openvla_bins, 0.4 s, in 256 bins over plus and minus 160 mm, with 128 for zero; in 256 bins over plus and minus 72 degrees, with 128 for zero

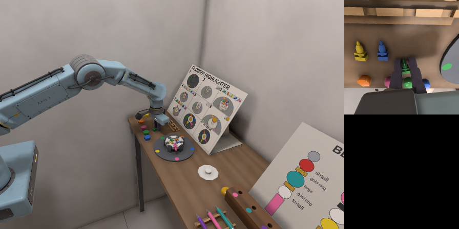R -78 63 1034, -3 86 51, 63 41 -66, 14. Base. Camera 596, 3 -86 -51

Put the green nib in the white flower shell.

128 126 127 128 128 128 28 128 128 128
